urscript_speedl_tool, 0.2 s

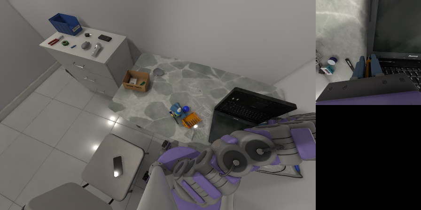R 753 736 203, 9 98 20, -99 6 15, 19. Base. Camera 795, 0 89 45, 100 0 0

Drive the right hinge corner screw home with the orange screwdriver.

speedl(in_tool([-0.002, 0.013, 0.001, 0.00, -0.02, 1.58]), a=5)
rq_move(255)
set_base([0.000, 0.000, 0.00])
